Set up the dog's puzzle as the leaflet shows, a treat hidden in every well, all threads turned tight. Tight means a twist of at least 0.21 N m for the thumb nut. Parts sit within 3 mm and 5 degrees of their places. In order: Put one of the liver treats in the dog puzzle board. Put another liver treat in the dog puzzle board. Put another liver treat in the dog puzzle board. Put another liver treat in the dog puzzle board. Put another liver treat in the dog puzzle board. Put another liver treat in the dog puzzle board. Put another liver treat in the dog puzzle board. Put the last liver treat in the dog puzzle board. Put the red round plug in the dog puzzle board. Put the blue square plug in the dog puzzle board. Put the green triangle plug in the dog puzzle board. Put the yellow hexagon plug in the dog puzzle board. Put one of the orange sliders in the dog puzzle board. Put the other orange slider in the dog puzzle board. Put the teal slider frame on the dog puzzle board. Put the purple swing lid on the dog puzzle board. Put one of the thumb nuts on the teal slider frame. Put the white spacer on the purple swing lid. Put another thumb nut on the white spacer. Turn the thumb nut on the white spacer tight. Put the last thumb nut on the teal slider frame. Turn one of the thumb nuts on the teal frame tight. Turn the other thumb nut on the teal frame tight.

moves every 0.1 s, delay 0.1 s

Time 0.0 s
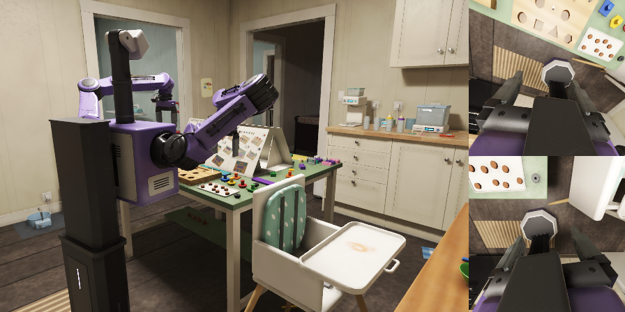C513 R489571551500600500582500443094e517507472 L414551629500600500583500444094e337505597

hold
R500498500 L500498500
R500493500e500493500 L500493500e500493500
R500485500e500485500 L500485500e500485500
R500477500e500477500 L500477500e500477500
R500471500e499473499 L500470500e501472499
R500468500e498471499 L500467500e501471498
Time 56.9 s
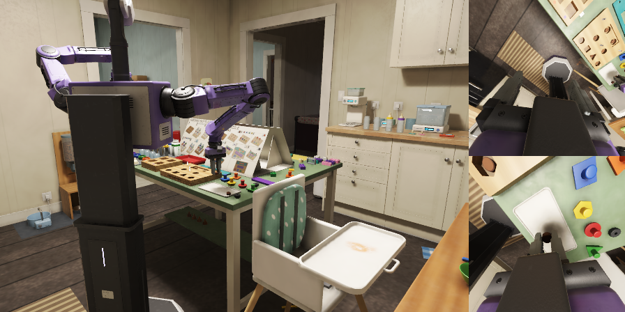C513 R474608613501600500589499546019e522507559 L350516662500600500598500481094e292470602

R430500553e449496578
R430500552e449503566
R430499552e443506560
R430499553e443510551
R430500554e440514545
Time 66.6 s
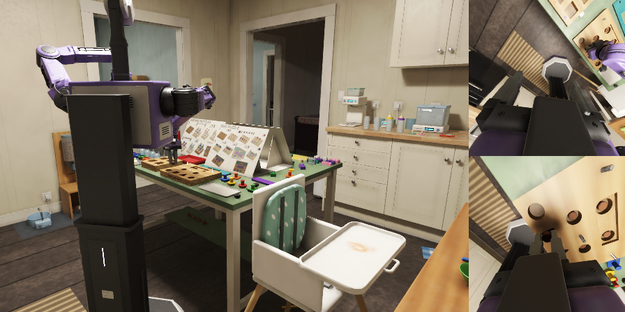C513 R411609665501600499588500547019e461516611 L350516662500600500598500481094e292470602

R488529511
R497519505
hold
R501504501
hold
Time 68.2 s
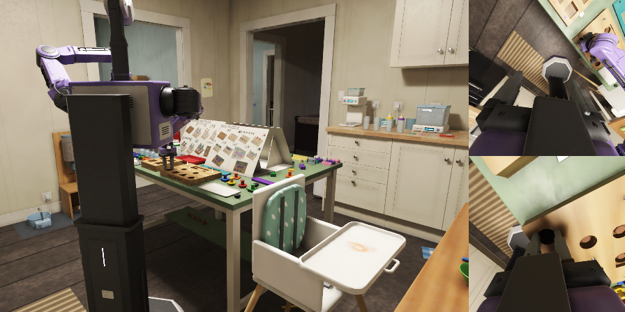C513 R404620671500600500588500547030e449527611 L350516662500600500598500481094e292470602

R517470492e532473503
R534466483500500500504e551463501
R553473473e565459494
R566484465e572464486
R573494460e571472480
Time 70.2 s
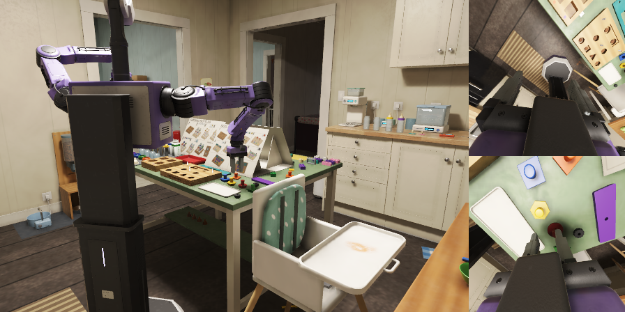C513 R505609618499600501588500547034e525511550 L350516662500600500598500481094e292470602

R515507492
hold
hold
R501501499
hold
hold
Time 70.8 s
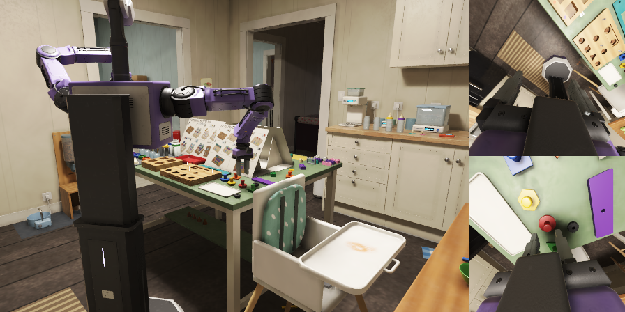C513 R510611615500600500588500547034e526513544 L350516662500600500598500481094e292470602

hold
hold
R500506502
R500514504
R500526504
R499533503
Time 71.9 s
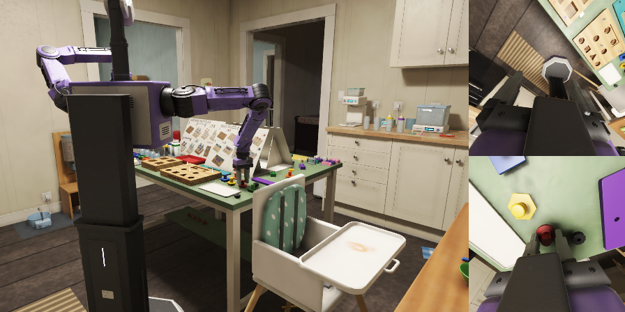C513 R510624616500600500588500547034e524513555 L350516662500600500598500481094e292470602

hold
R500500500500500500466
hold
hold
hold
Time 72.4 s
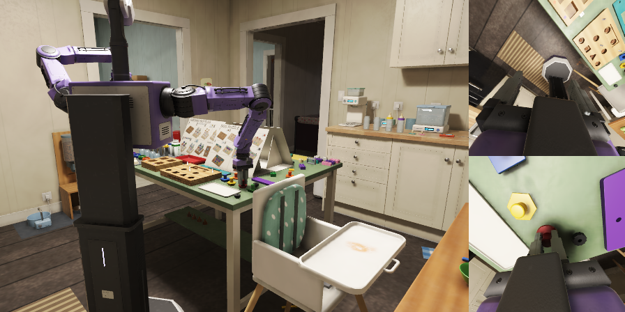C513 R510624616500600500588500547019e524513555 L350516662500600500598500481094e292470602

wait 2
R500491500
R499480500
R494461503e504496477
R486447506
R469448515
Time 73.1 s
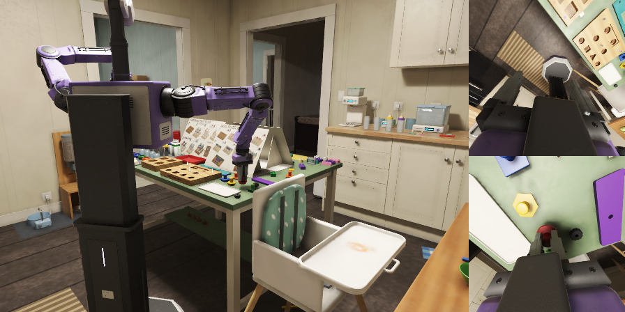C513 R509616616500600500589500547019e525512551 L350516662500600500598500481094e292470602

R451460525
R437477533e485475553
R429490537e477478566
R425497538e471484568
R424499538e465489567
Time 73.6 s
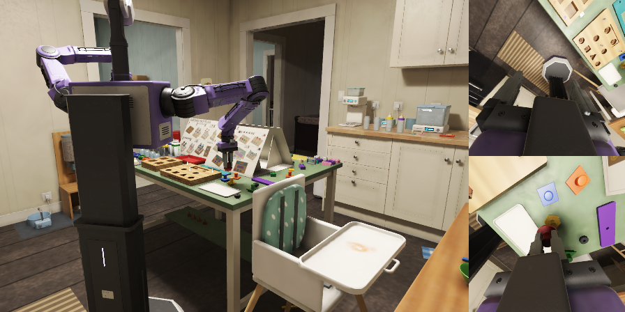C513 R488603628501600499588500547019e521505562 L350516662500600500598500481094e292470602

R424499537e459494565
R423499537e455496560
R423500538e451501556
R423500539e446503552
R423500539e443507547
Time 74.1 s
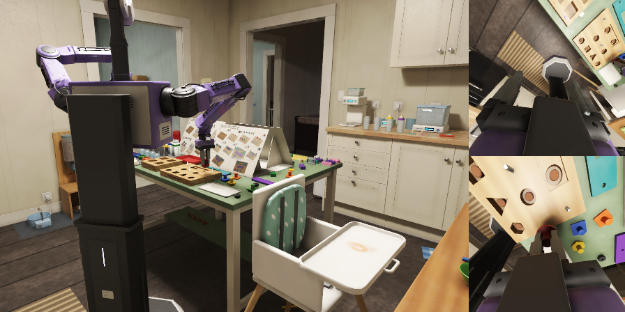C513 R458603643501600499588500547019e504501588 L350516662500600500598500481094e292470602

R424500538e440510542
R424499538e439514536
R424499538e437519531
R424500538
R426503537
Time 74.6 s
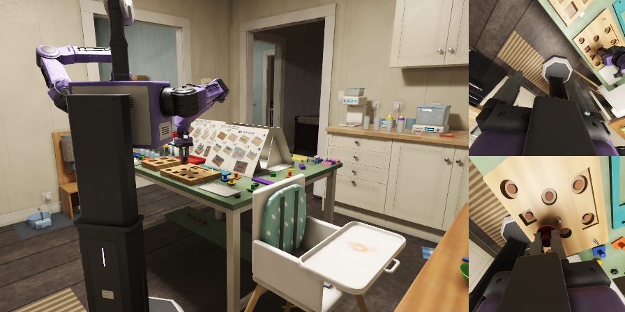C513 R427603659501600499588500547019e480506606 L350516662500600500598500481094e292470602

R436511532
R449519526
R469523516
R485521509
R496515504
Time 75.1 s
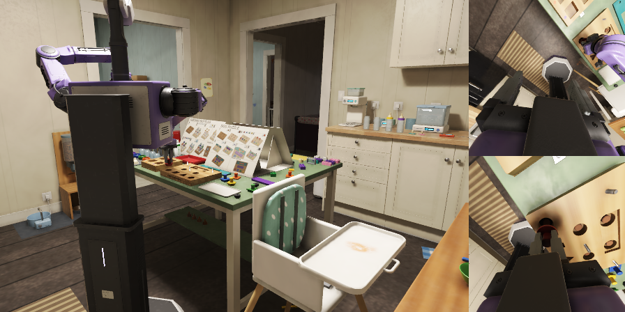C513 R404609670500600499588500547019e454518612 L350516662500600500598500481094e292470602

R501508502
hold
hold
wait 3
R501501500
R500503500
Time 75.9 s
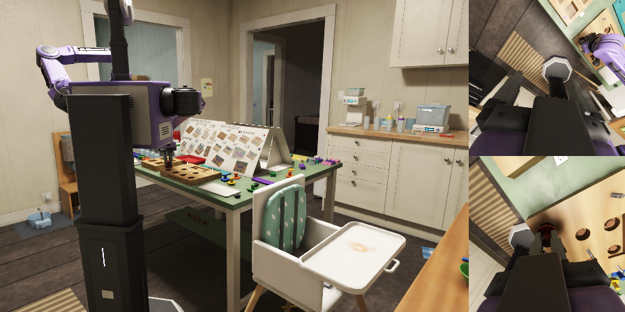C513 R404612670500600500588500547019e451521611 L350516662500600500598500481094e292470602

R500505499
R500506499e502507499
R500506500
R501506500
R500506500
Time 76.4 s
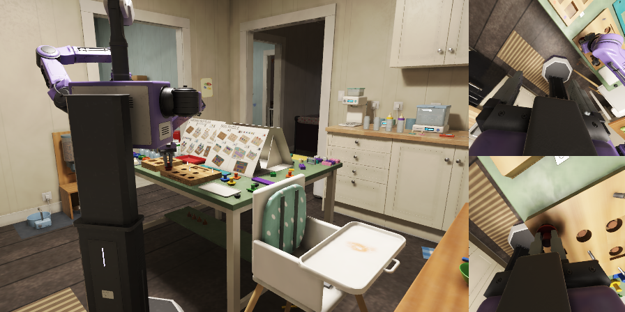C513 R404614670500600500588500547019e452523611 L350516662500600500598500481094e292470602

R500506500
R500506500
R500506500
R500505500
hold
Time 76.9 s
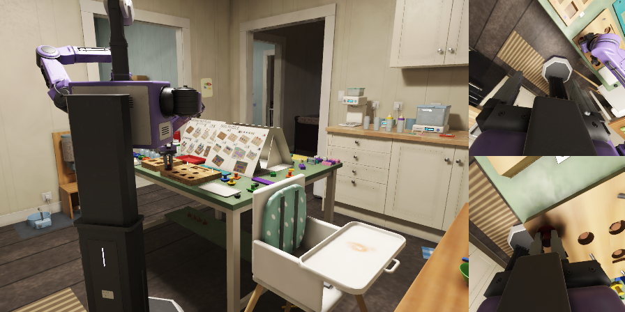C513 R404617670500600500588500547019e451525611 L350516662500600500598500481094e292470602

hold
hold
R501500500500500500516
hold
hold
R500500499
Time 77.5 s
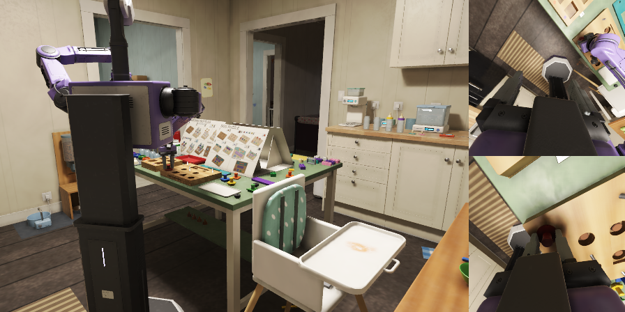C513 R404617670500600500588500547035e450525611 L350516662500600500598500481094e292470602

hold
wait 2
R500492500
R501483500
R506472498
R515468495
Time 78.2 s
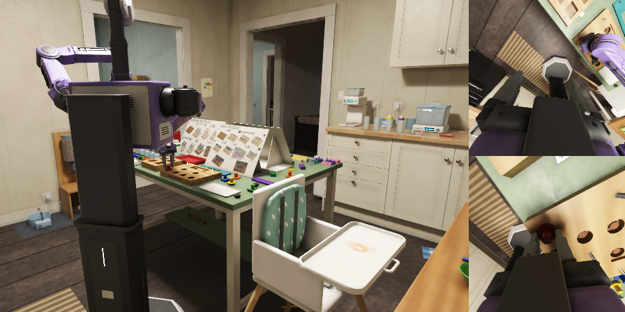C513 R404614670500600500588500547035e451524611 L350516662500600500598500481094e292470602

R536474488e544468497
R558484482e559473493
R574494476e570477486
R581500473e571480479
R583502472e568484474
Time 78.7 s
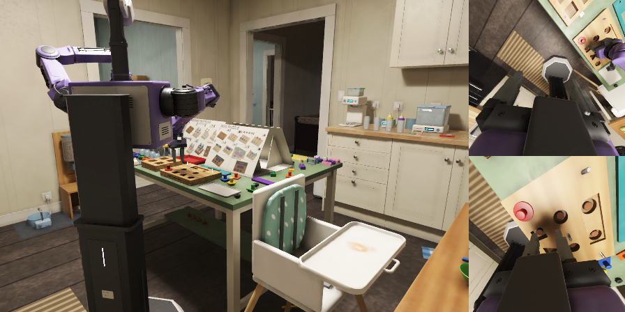C513 R423606664500600501588500547035e469512610 L350516662500600500598500481094e292470602

R583503472e565489469
R583503472
R583503472
R583504472e553498458
R582504473
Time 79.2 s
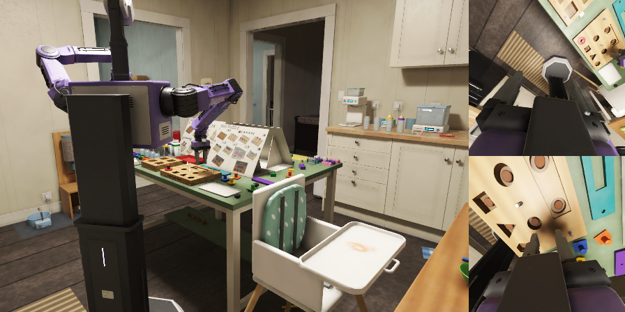C513 R457607653500600500588500547035e495507597 L350516662500600500598500481094e292470602

R576505474
R565505478
R548508484
R531509490
R516507495e507506491
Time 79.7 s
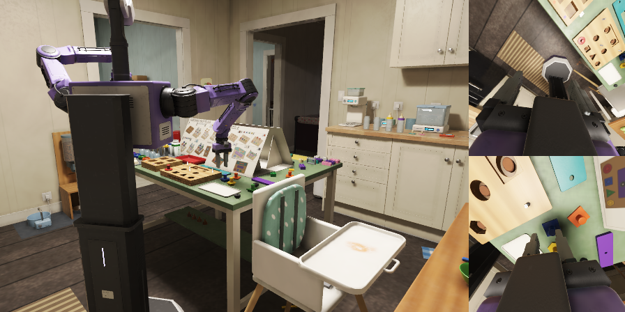C513 R484609644499600500588500547035e511507581 L350516662500600500598500481094e292470602

hold
hold
hold
hold
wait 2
R500507499
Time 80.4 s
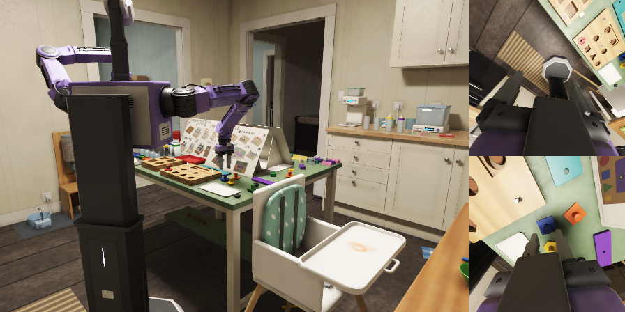C513 R487611643500600500588500547035e513509579 L350516662500600500598500481094e292470602

R501515498
R501527498
R501533499
R500531499
R500523499
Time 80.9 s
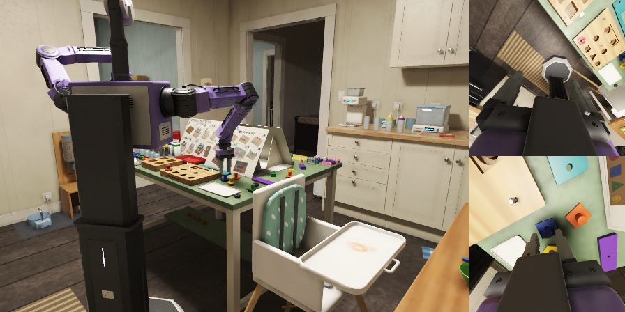C513 R487618643500600500588500547035e512512582 L350516662500600500598500481094e292470602

R500513500501500500500
hold
hold
hold
hold
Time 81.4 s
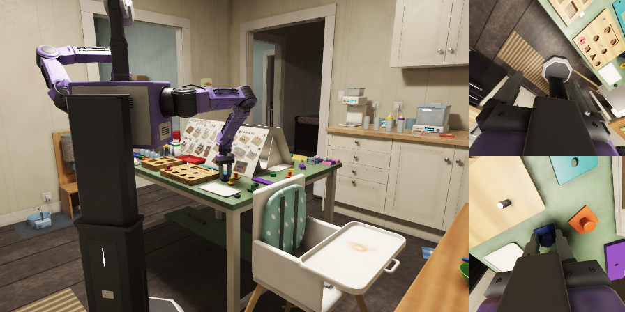C513 R487624643500600500588500547035e511514583 L350516662500600500598500481094e292470602

R500500499500500500465
hold
hold
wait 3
R500492500
R499482501e505494493
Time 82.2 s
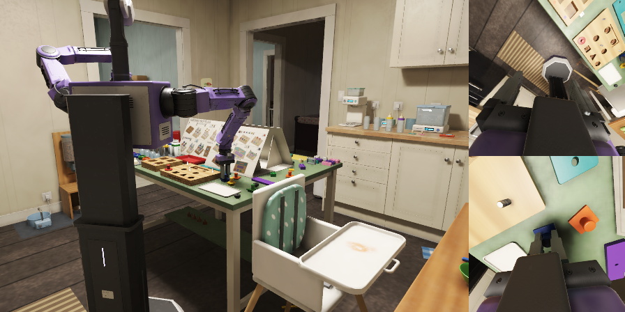C513 R487624643500600500588500547019e511514583 L350516662500600500598500481094e292470602

R495463501
R488450503
R471449506500498500500
R452458509499497500500e487478513
R436474513499496500500e476486527
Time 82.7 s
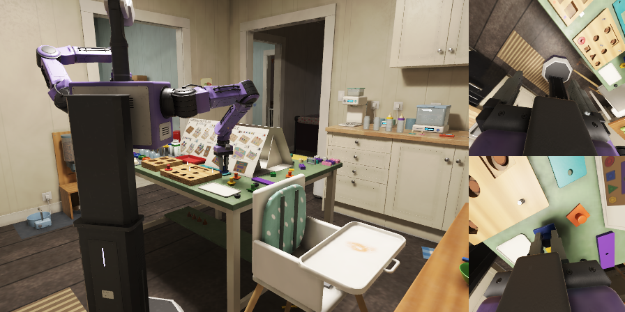C513 R484610644500600501588500547019e512508580 L350516662500600500598500481094e292470602

R427487515499496500500e467492536
R423496516500496500500e460497540
R421499516e456500539
R421499515500497501500
R421499515500496501500
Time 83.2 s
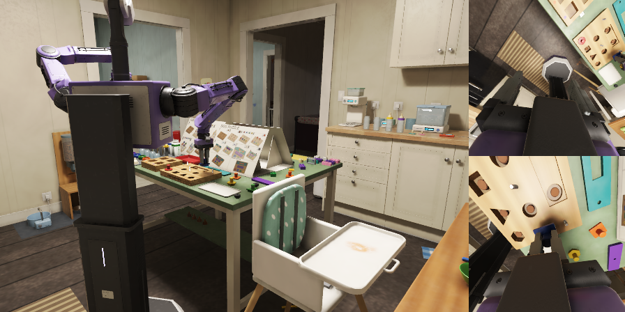C513 R455604650501600500586500552019e499504594 L350516662500600500598500481094e292470602

R422500515500496501500e447507531
R425503515501496500500e446510527
R436512513e451518522
R451521510
R470524506
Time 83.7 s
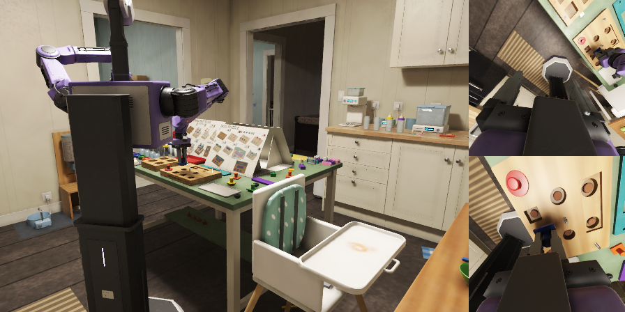C513 R424605656501600499583500556019e477507607 L350516662500600500598500481094e292470602

R486520503
R496513501
hold
hold
hold
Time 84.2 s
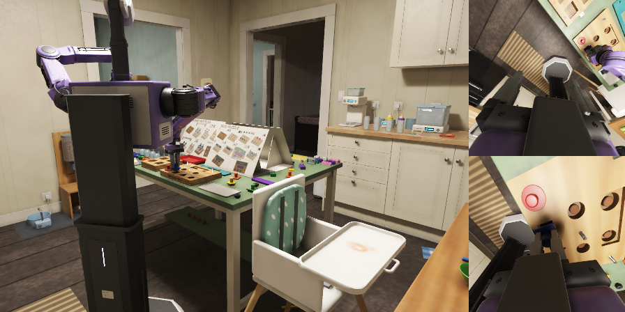C513 R417612657500600500583500556019e470513610 L350516662500600500598500481094e292470602

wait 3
R501501500
R501503500
R501506500
R501507500
R501507500
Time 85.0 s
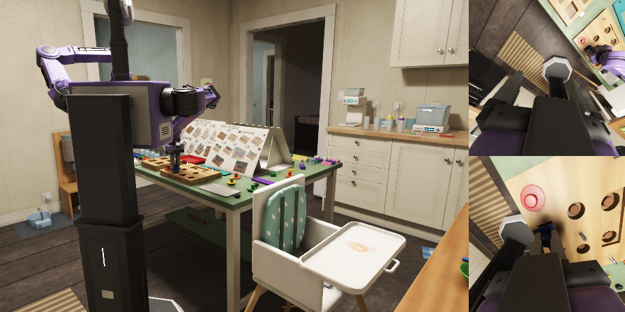C513 R417613657500600500583500556019e469513610 L350516662500600500598500481094e292470602

R500506500
R500506500500500501500
R500506500
R500506500
R500506500
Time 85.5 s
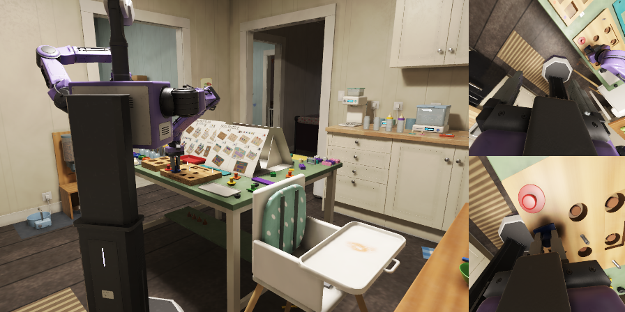C513 R417616657500600500583500556019e469515610 L350516662500600500598500481094e292470602

R500505500
hold
hold
hold
R500500500500500500516
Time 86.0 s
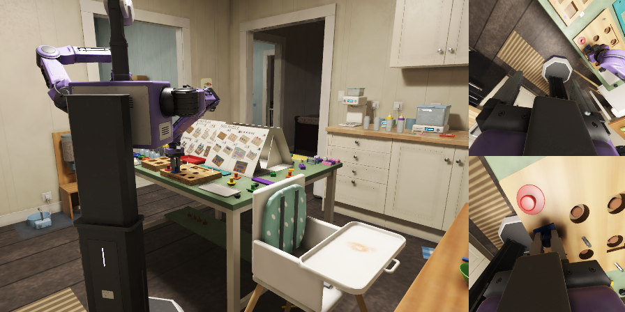C513 R417618658500600500583500556019e469516610 L350516662500600500598500481094e292470602

hold
hold
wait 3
R500493500
R501484499
R504474498e511484497
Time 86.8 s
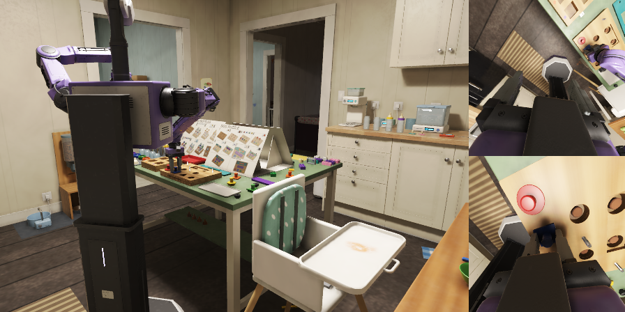C513 R417617658500600500583500556035e469516610 L350516662500600500598500481094e292470602

R510469494
R528473484
R548482474e547477481
R563492465e557479473
R569497461e560485467
